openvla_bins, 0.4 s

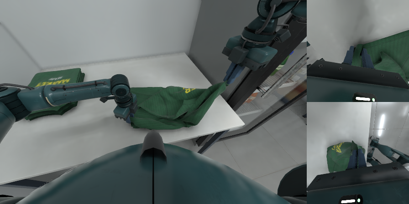R 263 -79 397, 0 65 76, 43 69 -58, 4. L -112 77 551, 1 64 77, 34 -72 60, 25. Base. Head 0 50. Camera 1306, 0 -64 -77

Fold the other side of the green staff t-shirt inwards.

128 128 128 128 128 128 15 122 123 119 128 120 119 93 128 128 128 128 128
